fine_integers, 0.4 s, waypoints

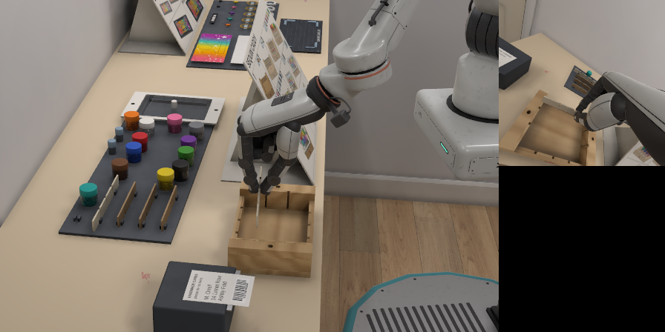R 595 282 110, 10 -4 -99, 94 -32 10, 0, tips 22 57 176, 25 75 178, 9 64 89, -15 61 79, -31 59 72. Base. Camera 801 1549 859, -13 -86 -49, -99 13 2
59484,28154,10956,24859,17738,862,0,2186,5699,17594,2455,7543,17832,898,6379,8924,-1463,6082,7935,-3112,5919,7193,0,0,0

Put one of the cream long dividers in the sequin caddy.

59084,28472,10075,24936,17825,763,0,2232,7019,17139,2630,6122,17308,898,6385,8920,-1500,6132,7901,-3013,5849,7277,53,0,-5
